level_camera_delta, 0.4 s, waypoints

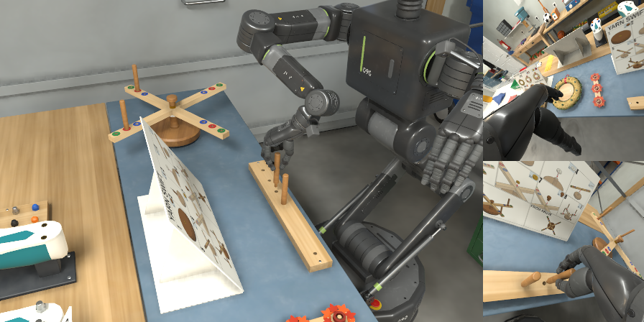R 102 737 1026, 0 100 0, -99 0 16, 8, tips 15 35 125, 24 57 126, 6 58 125, -10 41 57, -21 41 52. L 362 469 651, -1 100 0, 70 0 71, 96, tips 15 12 123, 21 -106 124, 4 -106 125, -13 -107 122, -28 -104 102. Base. Camera 852, 0 58 82, 100 0 0

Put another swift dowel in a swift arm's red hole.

R454444550500504500492t501511497i499494498m499495498r499501499l500501499 L500500500500500500500 B500500500
